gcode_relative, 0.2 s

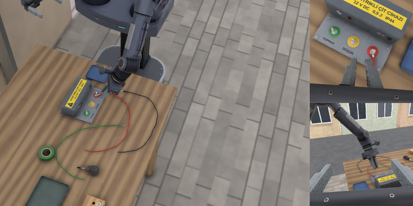R 414 -177 299, 23 97 -7, 97 -23 1, 110. L 576 157 65, 21 -44 -88, -90 -44 1, 17. Camera 1550 689 1571, -55 -16 -82, -38 92 7

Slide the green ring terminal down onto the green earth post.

T2 G91 G1 X31.6 Y31.6 Z2.5 A-0.2 B-0.2 C0.8 S23.0
